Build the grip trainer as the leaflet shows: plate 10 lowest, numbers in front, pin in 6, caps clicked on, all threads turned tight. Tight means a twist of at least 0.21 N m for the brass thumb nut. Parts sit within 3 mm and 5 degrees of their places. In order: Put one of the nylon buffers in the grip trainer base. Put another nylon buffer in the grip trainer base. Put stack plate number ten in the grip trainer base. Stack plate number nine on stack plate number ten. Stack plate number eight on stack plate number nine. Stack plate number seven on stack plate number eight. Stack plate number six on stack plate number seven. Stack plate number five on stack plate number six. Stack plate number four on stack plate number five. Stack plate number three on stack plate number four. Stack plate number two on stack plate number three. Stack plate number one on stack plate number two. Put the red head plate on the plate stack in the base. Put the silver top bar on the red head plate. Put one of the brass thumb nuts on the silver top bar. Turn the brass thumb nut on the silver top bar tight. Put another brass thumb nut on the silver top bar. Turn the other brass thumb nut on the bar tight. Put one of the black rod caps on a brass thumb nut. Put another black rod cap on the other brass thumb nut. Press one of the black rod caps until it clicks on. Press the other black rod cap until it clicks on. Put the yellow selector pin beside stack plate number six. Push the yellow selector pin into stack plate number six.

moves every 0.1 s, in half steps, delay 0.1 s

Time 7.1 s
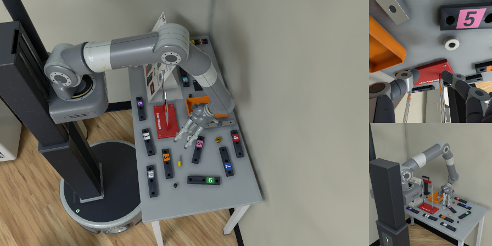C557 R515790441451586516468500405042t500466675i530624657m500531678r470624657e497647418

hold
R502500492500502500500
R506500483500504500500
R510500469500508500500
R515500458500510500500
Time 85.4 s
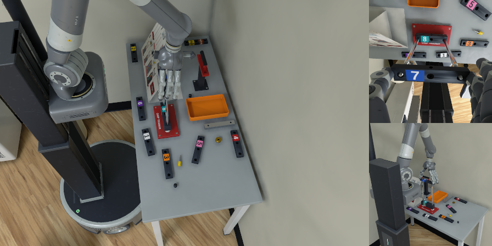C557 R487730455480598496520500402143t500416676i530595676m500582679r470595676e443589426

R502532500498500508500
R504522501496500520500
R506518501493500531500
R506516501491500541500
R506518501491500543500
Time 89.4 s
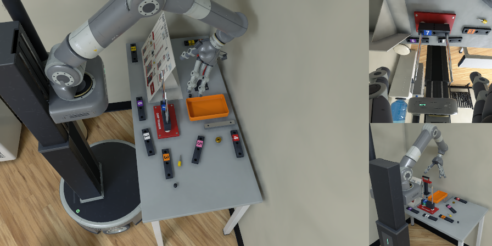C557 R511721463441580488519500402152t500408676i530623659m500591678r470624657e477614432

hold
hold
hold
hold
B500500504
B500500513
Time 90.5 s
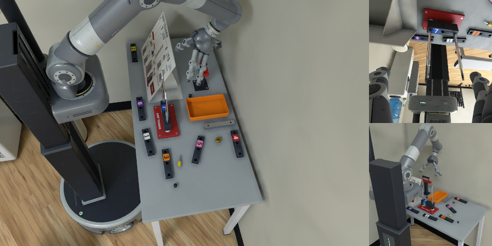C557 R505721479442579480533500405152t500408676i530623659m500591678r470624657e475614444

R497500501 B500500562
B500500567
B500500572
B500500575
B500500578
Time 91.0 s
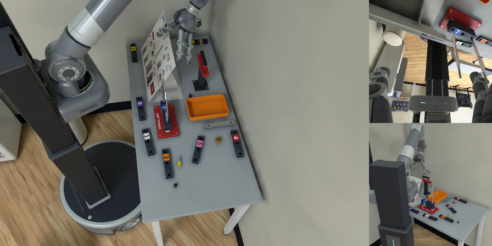C557 R485721507450579466556500417152t500408676i530623659m500591678r470624657e466614466

B500500579
B500500579
B500500578
B500500577
B500500574
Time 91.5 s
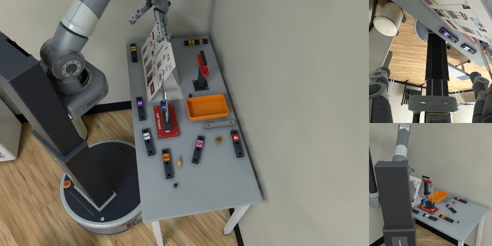C557 R454721531462579452579500438152t500408676i530623659m500591678r470624657e449614486

B500500569
B500500564
B500500559
B500500552
B500500544
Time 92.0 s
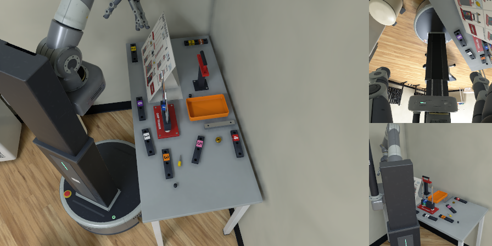C557 R426721543475579445591500459152t500408676i530623659m500591678r470624657e431614498

B500500536
B500500528
R502500499 B500500518
B500500509
R504500499 B496500501
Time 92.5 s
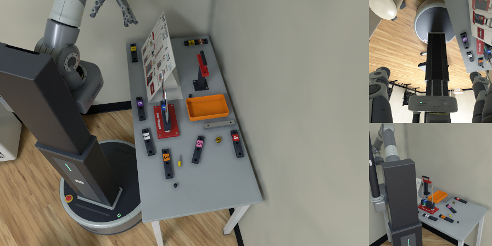C557 R414721546480579443595500468152t500408676i530623659m500591678r470624657e424614501

B487500496
R501498497 B474500492
B461500488
B451501485
B444501483
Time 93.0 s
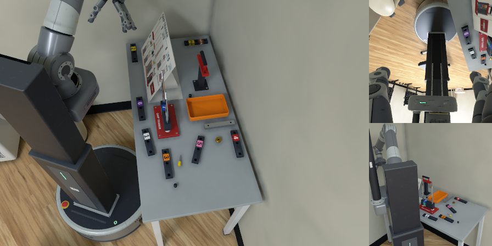C557 R414721530478579443593500464152t500408676i530623659m500591678r470624657e422614485

B440501484
B439501484
B441501484
B446501485
B454501487
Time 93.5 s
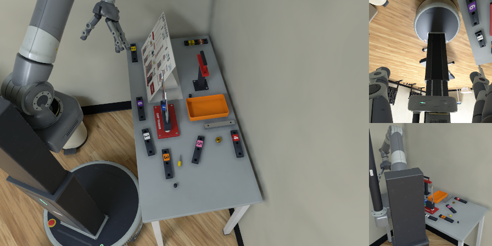C557 R411720496475580445591500458152t500408676i530623659m500591678r470624657e416614451

B465500491
B476500495
B489500497
hold
hold
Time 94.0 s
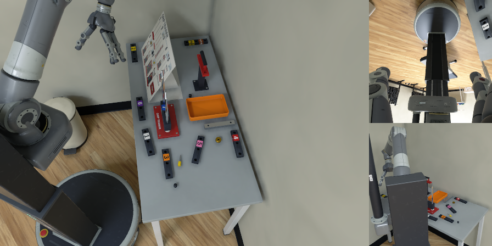C557 R409720485474580446590500457152t500408676i530623659m500591678r470624657e414614440

hold
hold
hold
hold
R512518497504506498500
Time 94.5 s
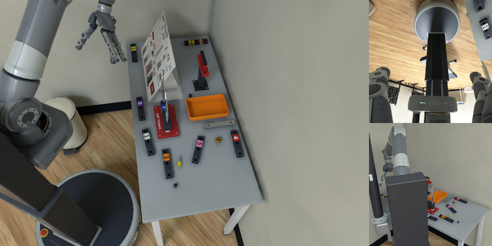C557 R410721486474579445590500457152t500408676i530623659m500591678r470624657e414614440

R524538491509514496500
R543566484515526491500
R560590481522536485500
R565604478525540482500
R569608477526542479500e536502474
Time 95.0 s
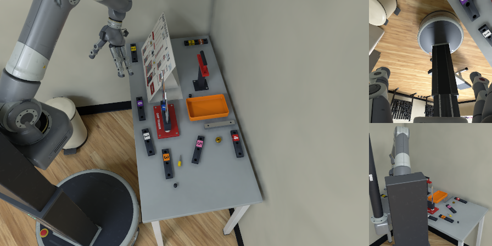C557 R422741482471589465576500435152t500408676i530623659m500591678r470624657e420614435

R569610477522542476500e536508479
R569610477521542475500
R567612478520542473500
R567612478518542472500
R565606478515540471500
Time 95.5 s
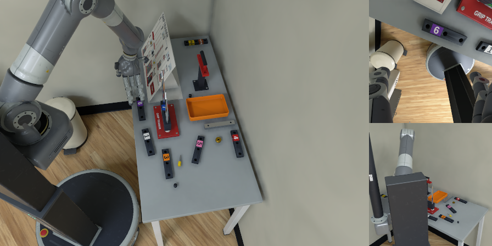C557 R441772477483598492544500410152t500408676i530623659m500591678r470624657e429621435

R560598481511538471500
R546574485509530476500
R529550491506518484500
R515524495502508490500
hold
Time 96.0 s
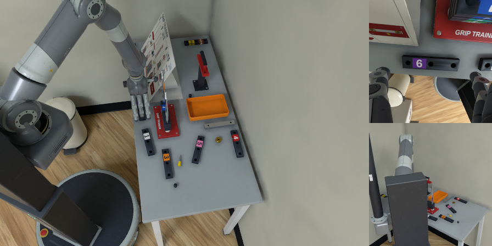C557 R452790473499600500522500402152t500408676i530623659m500591678r470624657e430630443

hold
hold
R500512500
R498526501
R498540501
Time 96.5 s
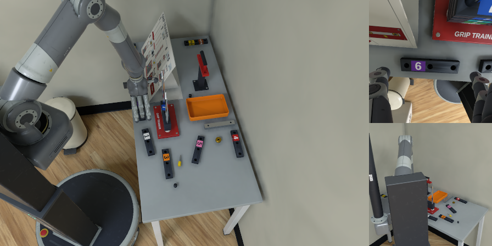C557 R452793473500600500522500402152t500408676i530623659m500591678r470624657e430632444

R500548500
R499544498
R500534500
R500522500
R499512498
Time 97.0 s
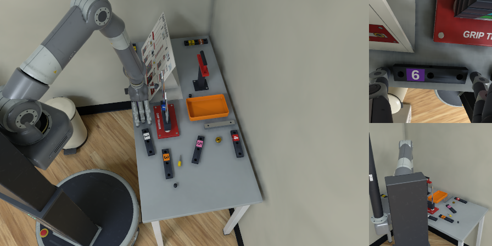C557 R452803473500600500522500403152t500408676i530623659m500591678r470624657e432641448

R500504500
hold
Rt500504500i500502498m500495500
Rt500512500m500488500
Rt500512500
Rt500507502i500502498m500491503r500499500
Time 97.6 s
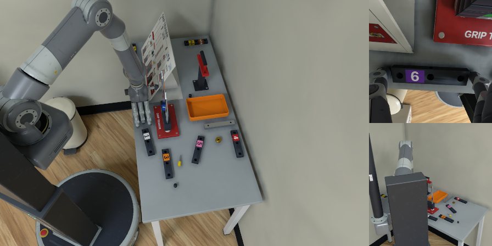C557 R452804473500600500522500403149t500413676i530622659m500585678r470624657e432641448

R500502500500502500500t500517505i500499501m500471506r500495504
Rt500531507i500496504m500449505r500493506
Rt500535506i500492506m500443503r500492506
Rt500537504i500491507m500442501r500492506
R500504500t500537504i500492506r500492506
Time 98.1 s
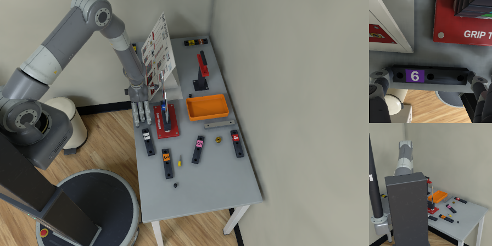C557 R452803473500600500521500402143t500416677i530616664m500582679r470616664e432641448

Ri500492505r500492505
Rr500492505
Ri500495503r500492505
R500500500i500493504r500492505
R500494500i500493504r500492505
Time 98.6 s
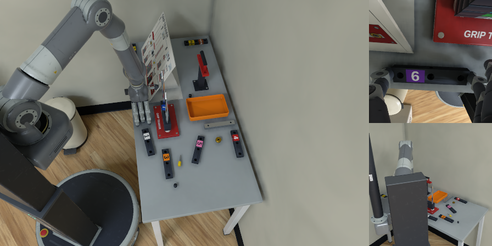C557 R452803473500600500521500402143t500416677i530606671m500582679r470605671e432641448

R500480500t500536505r500492504e503482488
R502464499
R504444498i500497501
R507424501
R512402503i500498501r500498501
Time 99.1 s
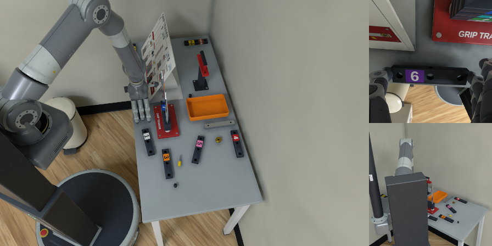C557 R453794473500600500521500402143t500415677i530598675m500581679r470596676e430631443

R516390501i500497501
R518382500
R521380501e475426443
R521378503
R522378501
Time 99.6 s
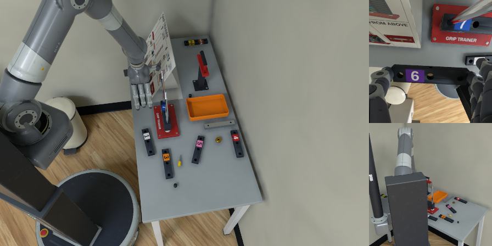C557 R457763474501600500521500402143t500416677i530595676m500582679r470594677e422610429

R522378499
R525380497
R534386488
R546394476
R558412459e500478453
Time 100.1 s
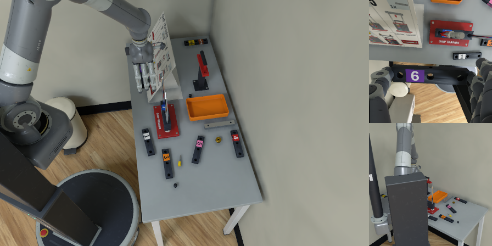C557 R465731472500600500522500402143t500416677i530595676m500582679r470594677e413597415

R567434451499502503500e513490461
R573466444
R571490445499502503500
R556502454499502503500
R538506469
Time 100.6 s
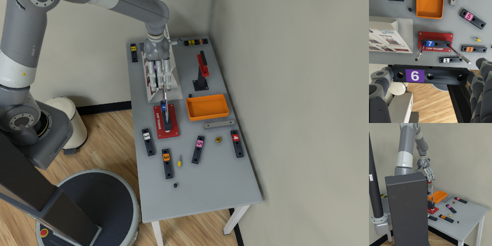C557 R483720458498600500520500402143t500416677i530595676m500582679r470594677e419597408

R516504486500502500500
R504498498
hold
hold
R500502500
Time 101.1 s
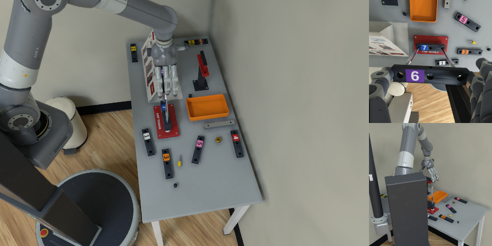C557 R487721455498600500519500402143t500416677i530595676m500582679r470594677e420597408

R498508501
R498514501
R500522500
R499534498
R497542499
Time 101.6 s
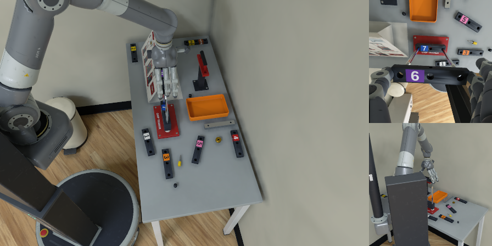C557 R487726455498600500519500402143t500416677i530595676m500582679r470594677e423599410

R498542501
R500538500500500504500
R504528500499500516500
R506518499496500529500
R507514501492500539500
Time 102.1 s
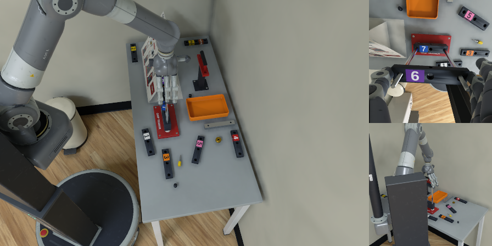C557 R487736455490599498519501402143t500416677i530595676m500582679r470594677e432607413

R508514503491500546500e582582515
R505514502492500548500e586596513
R507520501492500548500
R507540501493500541500
R504562500495500531500
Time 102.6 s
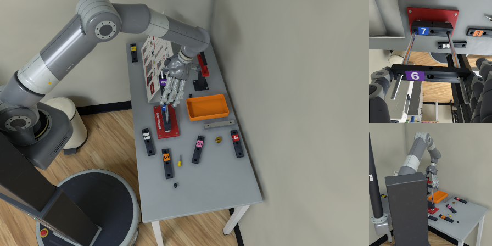C557 R488740455449586490520501402143t500416677i530595676m500582679r470594677e453633418

R503586501497500517500
R500610500
R500618500
R500616500500502500500
R500600500e519576502
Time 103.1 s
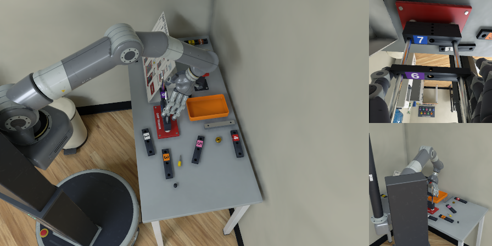C557 R488768455440579488520500402143t500416677i530595676m500582679r470594677e461658422

R500576500
R499544498
R500520500t500527505m500457504
R500506500t500509502m500485503
R500502500500500500500t500499500m500501500
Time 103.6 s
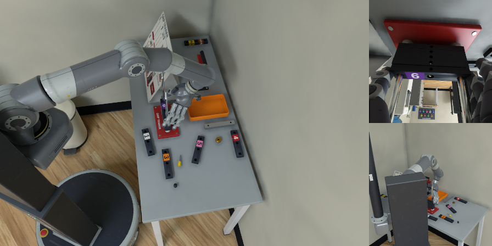C557 R488783455440579489519501402143t500415677i530595676m500582679r470594677e462668423

R500502500t500498500m500502500
Rt500497501m500503501
Rt500496500m500503501
Rt500495499i500514492m500504500r500515492
Rt500496499i500517491r500517491
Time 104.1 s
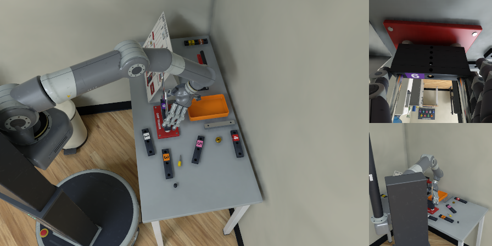C557 R488783455440579488520500402152t500410677i530595676m500587679r470595677e462668423

R507492501i500517490m500502499r500517490
R517482499501504497500i500515490r500516489
R533478487500512491500i500513490r500513490
R548480471501522484500i500510492m500501500r500510492
R562492449502532477500i500507495r500505496
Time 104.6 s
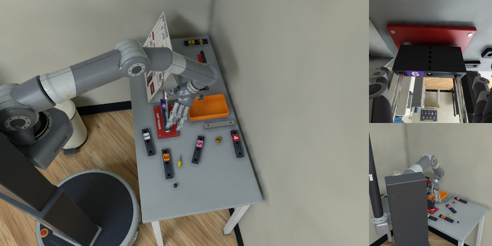C557 R494780454443582492513500401152t500407676i530619661m500590678r470621661e463663419

R570502432501536473500r500505496
R573512419500526480500r500503497
R575518414499514489500
R572528413500506496500r500502498e526546448
R570530414500504496500e525556451
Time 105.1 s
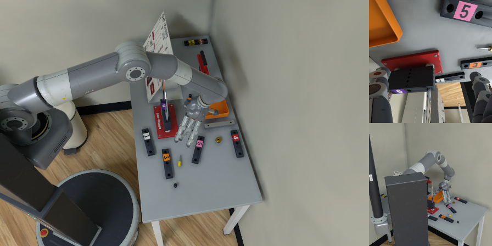C557 R514782433457590504490500400152t500407676i530625657m500591678r470622660e469662405

R563530417498510492500e516542455
R555528428498516486500e514520458
R540522448499516487500
R526514466498512492500
R513508485
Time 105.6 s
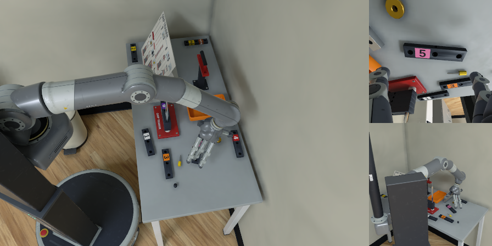C557 R528790415465593508479500402152t500407676i530625657m500591678r470623659e472670395

hold
R500498500499500498500
hold
hold
R498514501
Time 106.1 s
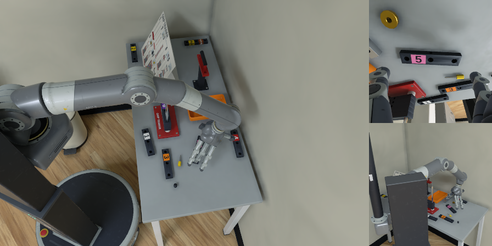C557 R530790413466594508478500402152t500407676i530625657m500591678r470623658e472669395

R498526501
R500540500
R500548500
R498544501
R500532500
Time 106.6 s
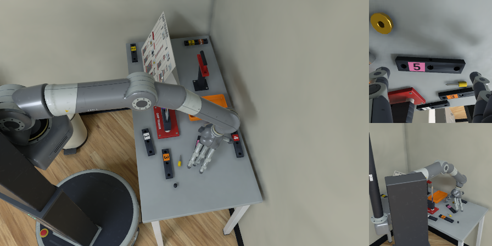C557 R529800413466594508478500402152t500407676i530625657m500591678r470623658e473679395

R500522500
R500512500
R500506500
hold
Rt500509500m500491500r500502498
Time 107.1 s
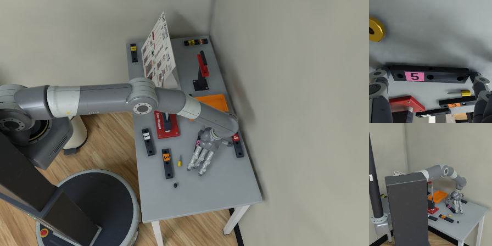C557 R529804413466594508478500402152t500407676i530625657m500591678r470623658e473682395

Rt500512500m500488500
Rm500488500
Rt500513504i500498502m500480505r500500499
Rt500525506i500494505m500460506r500497502
Rt500537506i500493506m500441503r500494505
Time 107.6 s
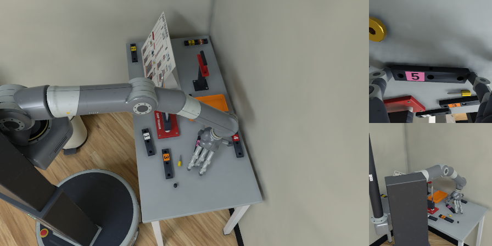C557 R530803414467594508478500402146t500415676i530624658m500583678r470621661e473682395

Ri500492506r500494505
Rt500538504i500492506m500442501r500495504
Ri500492506r500496503
Ri500492505r500496503
Ri500492505
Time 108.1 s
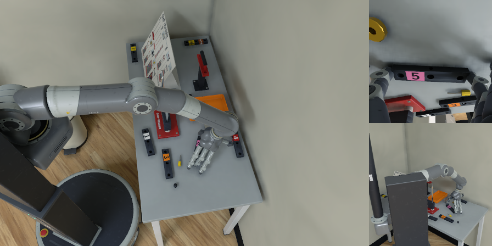C557 R530803414467594508478500402143t500416676i530612667m500582678r470611668e473682395

R497504499i500492505
R497500499i500492505r500498501
R497490499
R498474501
R494452507i500495503r500497501
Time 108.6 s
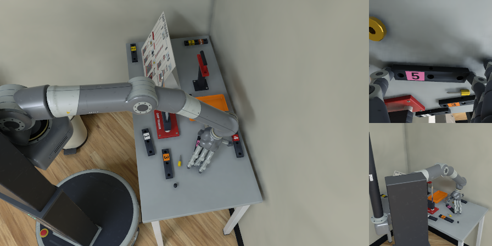C557 R529802413466594507478500402143t500416676i530603673m500582678r470607671e473679395

R491432513500498500500i500497501r500496502
R482414522500494500500r500495503
R471400533500492500500r500494503
R464390541501492502500i500497501e475396516
R460386546499492503500i500496502e470402516
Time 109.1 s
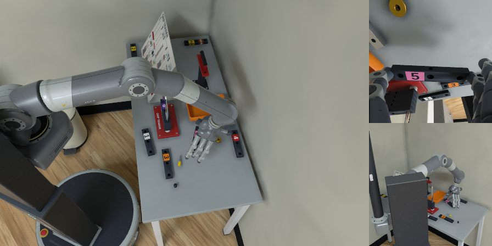C557 R524781419467594506482500402143t500416676i530599675m500582678r470601674e468654399

R459386546499490503500r500497501
R460386547499490503500r500497501
R460386546499492503500
R459386546499492503500r500498501
R459388546501490502500
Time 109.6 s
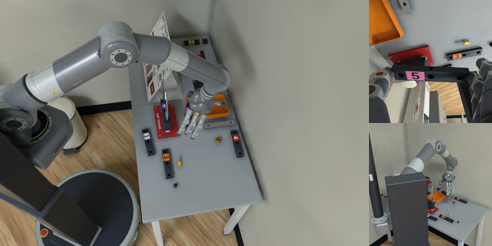C557 R513750432466594503490500401143t500416676i530595676m500582678r470596676e456629405

R458388546501486502500e455438508
R452392549500480504500e455448508
R447402551500474504500e456456514
R440428555499470503500e458464520
R432458558499474503500e465474523
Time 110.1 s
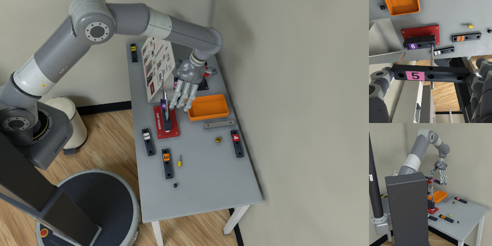C557 R500723445465594497508500400143t500416676i530595677m500582678r470595676e443614408

R439486553499482503500e475484523
R456504538
R474508521
R490502507501500502500
hold
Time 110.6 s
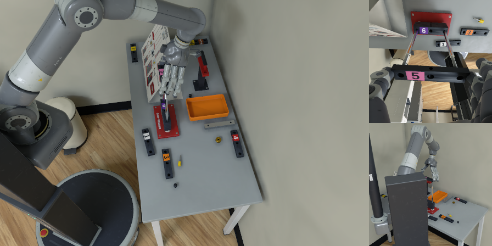C557 R488721455465593493519500402143t500416676i530595677m500582678r470595676e438611412

hold
R500498500
R500500500
R503504501501500502500
R503510501
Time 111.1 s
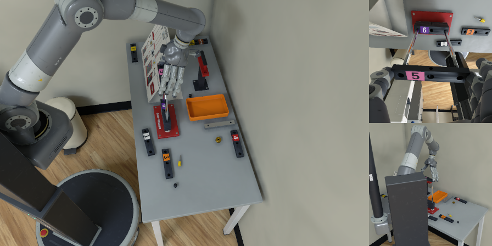C557 R488721455465593493519500402143t500416676i530595677m500582678r470595676e439612412

R503518501
R500528500
R498538501
R500542500
R502540499501500502500
